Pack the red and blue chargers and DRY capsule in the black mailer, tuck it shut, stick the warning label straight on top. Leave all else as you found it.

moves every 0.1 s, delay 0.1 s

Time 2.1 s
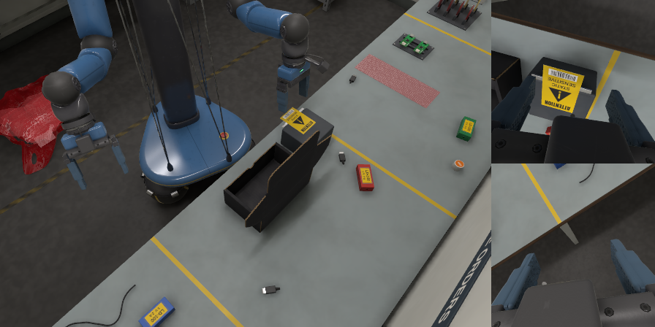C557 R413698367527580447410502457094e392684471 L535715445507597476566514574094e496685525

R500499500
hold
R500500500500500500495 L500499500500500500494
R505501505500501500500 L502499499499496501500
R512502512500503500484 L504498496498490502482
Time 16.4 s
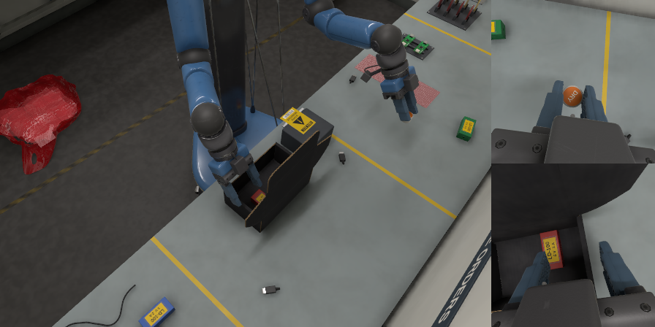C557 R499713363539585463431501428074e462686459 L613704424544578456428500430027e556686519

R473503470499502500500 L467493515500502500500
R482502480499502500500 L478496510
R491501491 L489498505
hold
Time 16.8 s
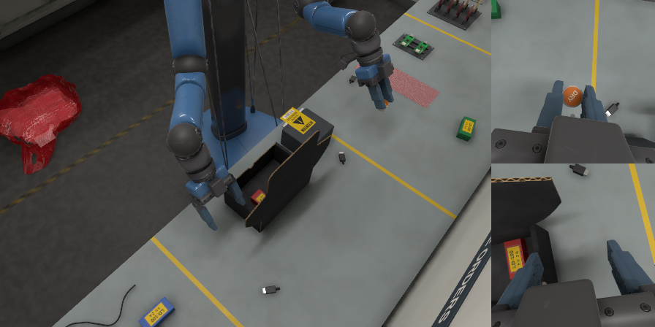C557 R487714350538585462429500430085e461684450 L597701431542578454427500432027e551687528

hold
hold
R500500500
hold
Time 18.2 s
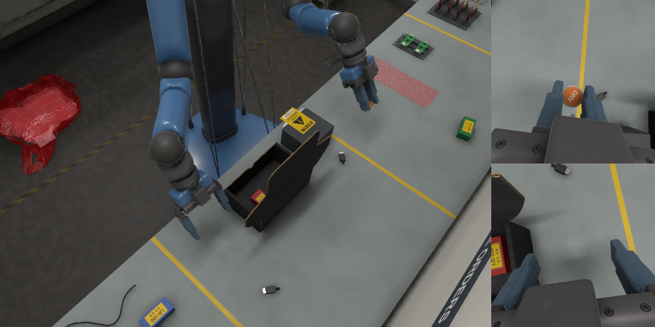C557 R476714344538585462430500429094e447683443 L584701428543578455428500431027e536687524

B491458509
B490455509
B489452509
B489450510
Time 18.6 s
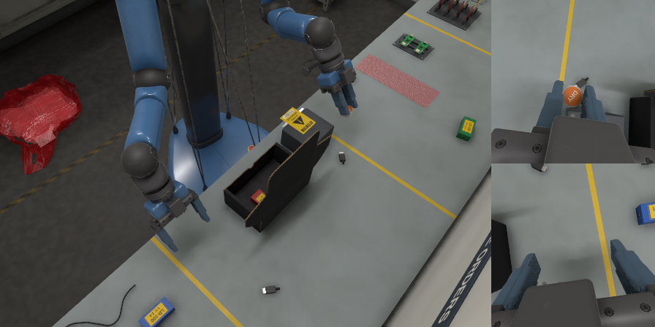C557 R463714337539585463432500427094e435683437 L570701424544578456430500429027e522687520

B489450511
B489450510
B490450510
B490452510
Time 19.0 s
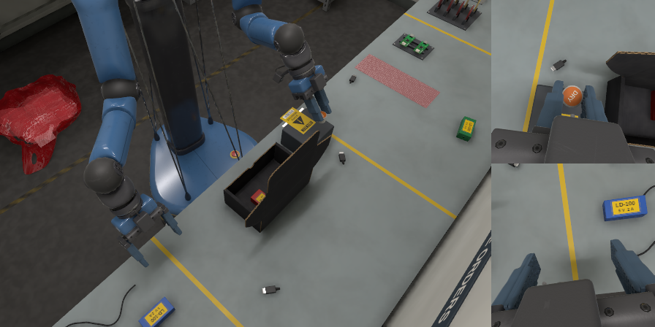C557 R445714327540585465434500425094e411683424 L549701418546578458432500426027e495687511

B490455509
B490457508
B492461508
B493466508
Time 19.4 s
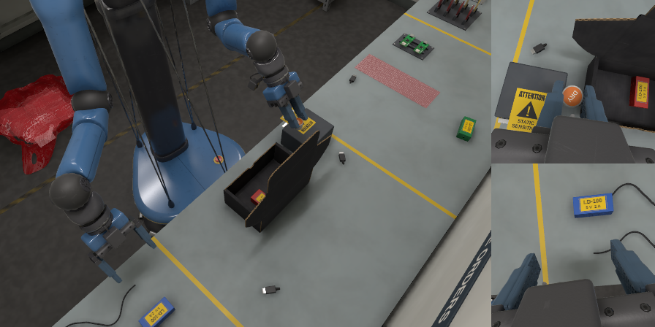C557 R432714319541585466436500423094e395683415 L533701412547578459434500425027e477687504

B493471506
B494476505
B496481504
B498487502
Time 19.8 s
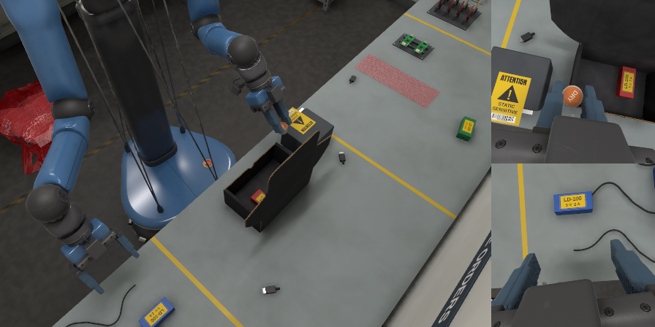C557 R425714314542585467438500422094e388683411 L524701409548578460436500424027e468687500

B499494501
hold
hold
hold
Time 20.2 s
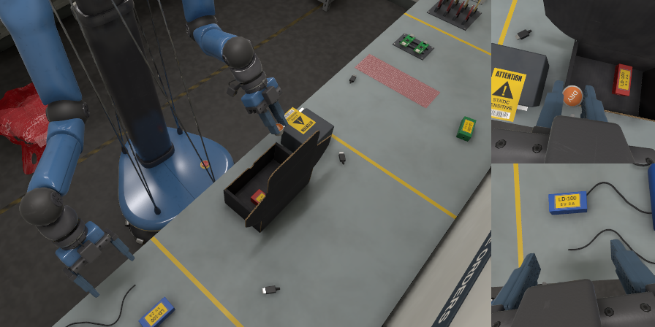C557 R424714313542585467438500422094e385683409 L523701408548578460436500423027e465687499

R500499500
hold
hold
hold
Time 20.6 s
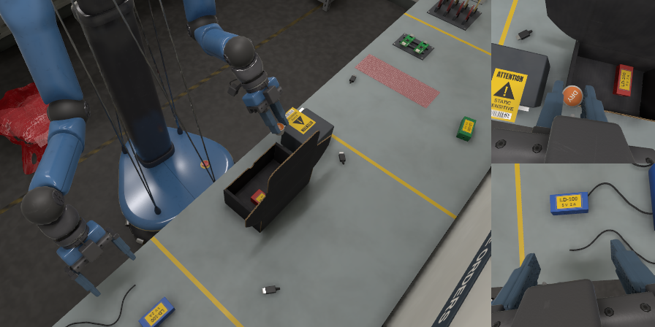C557 R424714313542585467438500422094e386683409 L523701409548578460436500423027e465687499

hold
R502500500 L501500500
R507502495500501500500 L499503494
R514505490500503500500 L498507486500501500500
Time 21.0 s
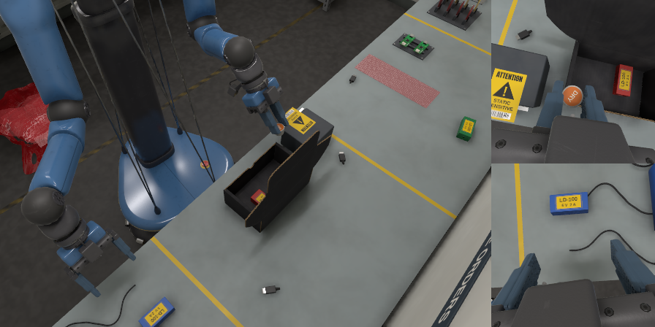C557 R425714313542585467438500422094e385683409 L523701408547578460436500423027e465687499

R522509484500505500500 L497512476
R527511480500506500500 L497515469500501500500
R525509482500505500500 L496517467500502500500
R518506487500503500500 L496517468500502501500
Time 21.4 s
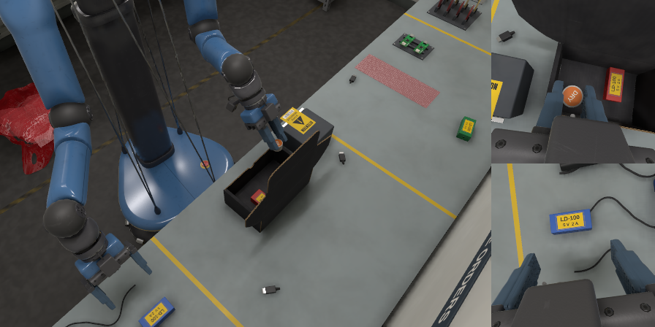C557 R436719305539585464432500427094e390681402 L521708395547579460434500425027e468686491

R509502494500502500500 L497513475
R502500499 L497507484500501500500
L498503492
hold
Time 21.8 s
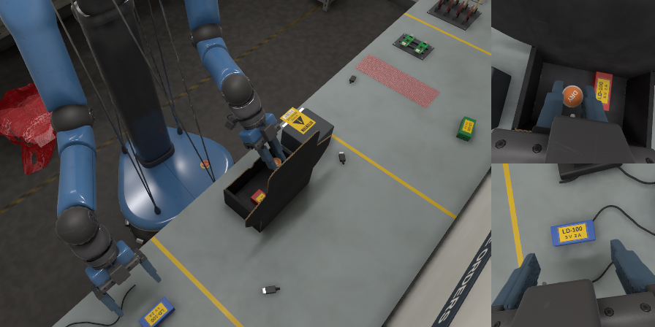C557 R438720303538585463430500428094e392680400 L520712387546579459433500426027e469685485

hold
hold
R504506496 L503508496
R508513492 L506517492
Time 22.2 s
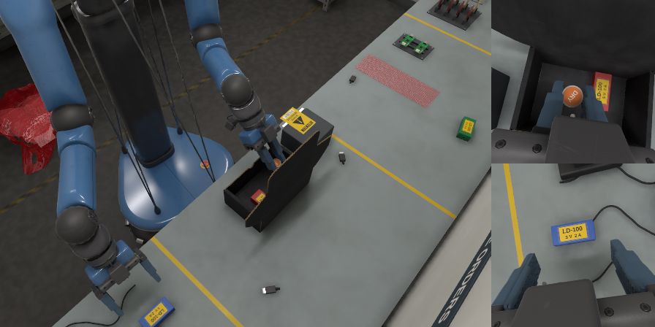C557 R439721302538585463430500428094e392680400 L521714386546579459433500426027e470685484

R512518489500501500500 L508525490
R514522488 L508531490500501500500
R513524489 L507533493
R511524490 L506532495
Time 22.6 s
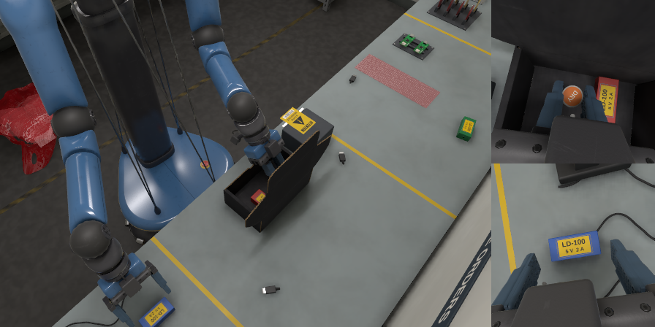C557 R444729298538585463430500429094e394678396 L524725382546579459433500426027e471684482

R509521492 L505528496
R506516494500501500480 L504522497
R503510497 L502513498
R501504498 L501506499500500500510
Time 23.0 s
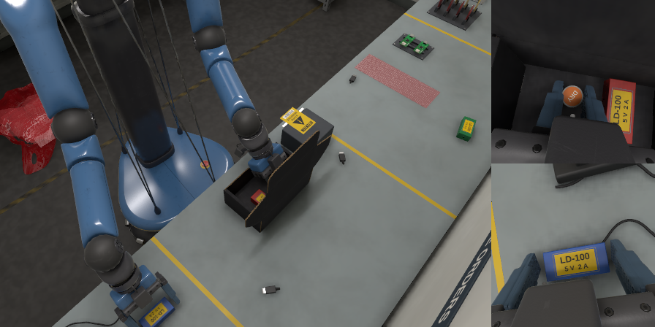C557 R448737294537585463429500430094e397674390 L526736381546579459433500426027e472684480

R500502500
hold
hold
hold
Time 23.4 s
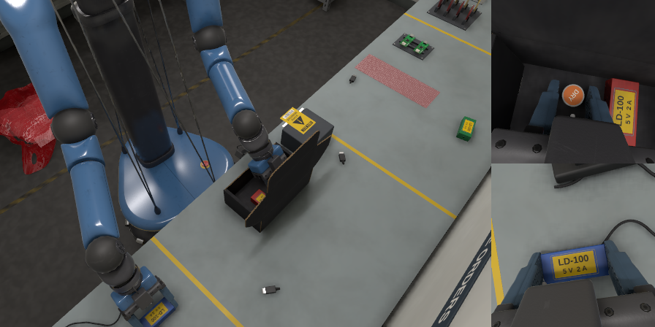C557 R448738294537585463429500430078e398674390 L526737381546579459433500426037e472684479

R500500500500500500493
R500500500500500500504
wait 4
R499490501 L498491502
R500478504500499500500 L496479503
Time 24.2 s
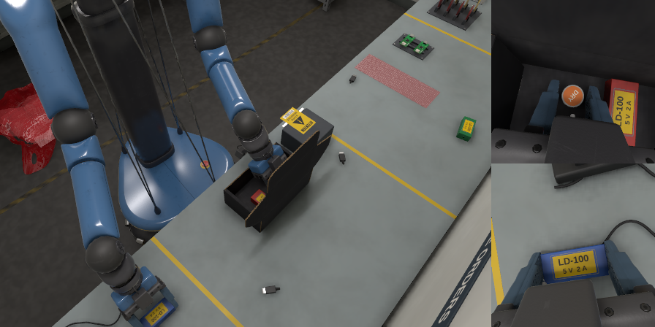C557 R448738294537585463429500430078e397674390 L526737381546579459433500426037e472684480

R505467513500495500500 L494466506
R512463524500490500500 L493457509
R522469538500485500500 L495451515499502500500
R531478549500480500500 L499450522499505500500
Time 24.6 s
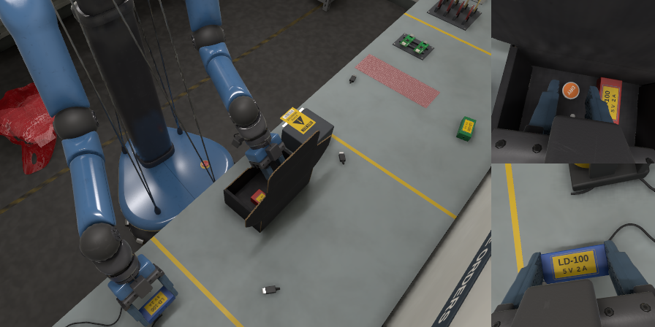C557 R451724302541585466437500422078e397678397 L524720384545579458432500427037e470685484

R536485553500477500500 L507454531500509499500
R537488554500476500500 L514459537499511498504
R538490554500475500500 L517463541499513498500
R539490553501475500500 L517464542499514498505
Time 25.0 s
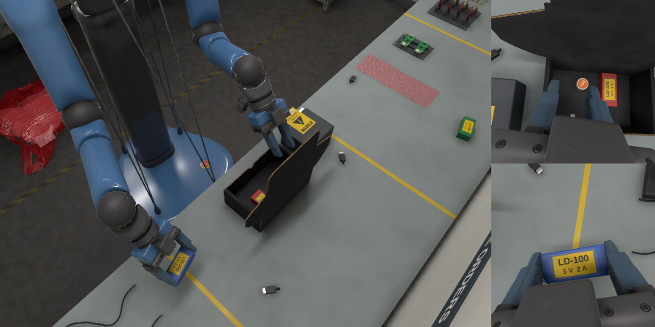C557 R464718322548585479462499407078e398680404 L526703396541578452424500435037e469686491

R540491553501475500500 L518464542499514498500
R541491552501475500500 L519465542499514499500
R542492550501475499500 L520466542499515499500
R542493549501475499500 L520467540499517499504
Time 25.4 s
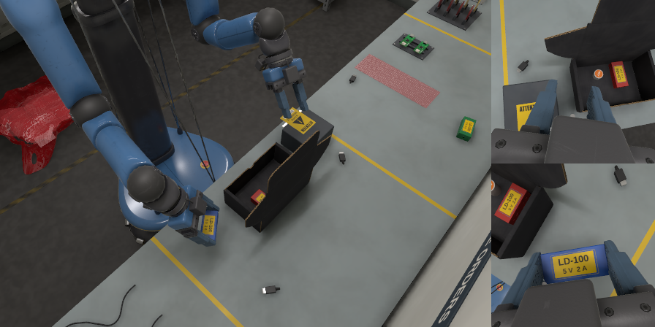C557 R481714346552585499499500400078e402680407 L533687414531576443412501453042e470687496

R543495548501476500500 L522474528500521499500
R544497548500476500500 L523483512502524500500
R545499546500475499500 L520502486505521501500
R544500544500475500500 L516519463506518501500
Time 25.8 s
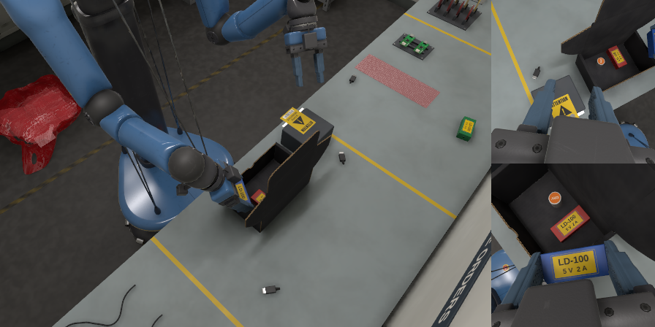C557 R500712367549585519536500407078e412677407 L542676426513576436402502483046e483684492

R542501540500476500500 L517523457506518501500
R538501536501479499500 L521519463506518501500
R529501528500484499500 L519513473504515500500
R520500520500489500500 L514508483503511499500
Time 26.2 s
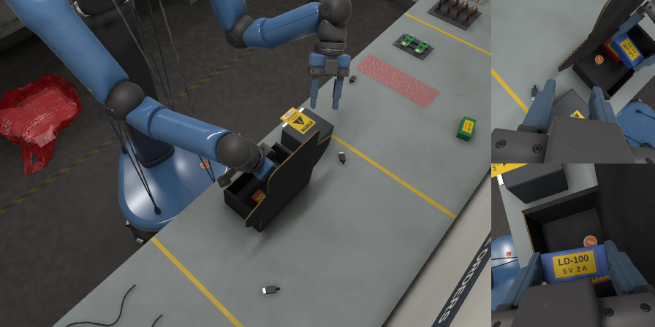C557 R519712386539585535567500425078e427669406 L551684410493581442401500511046e497678481

R509499511500495500500 L507503492
L502500498500501500500
L499499500500500500500
R499499499
